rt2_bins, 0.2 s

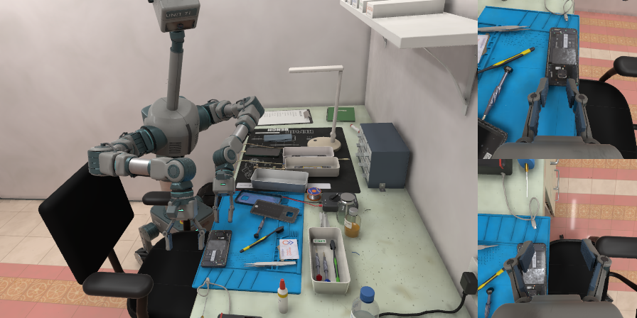R 715 -437 89, 27 -32 -91, -76 -65 0, 79. L 662 -243 46, 48 -59 -65, -77 -64 0, 32. Base. Camera 1381 -826 746, -64 61 -46, 72 69 -9

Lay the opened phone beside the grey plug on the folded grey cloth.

0 128 128 128 128 128 128 44 135 117 127 123 126 124 112 128 128 128
